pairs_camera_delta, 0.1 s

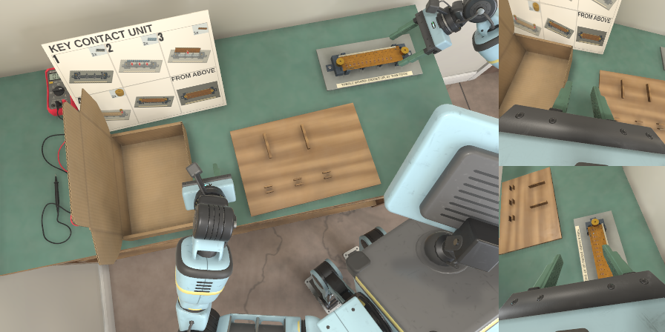R 424 -332 1011, -64 30 71, -20 -95 22, 75. L -106 12 877, -17 -48 86, 98 -18 9, 36. Base. Camera 1049, 1 -24 -97

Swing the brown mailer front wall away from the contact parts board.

done
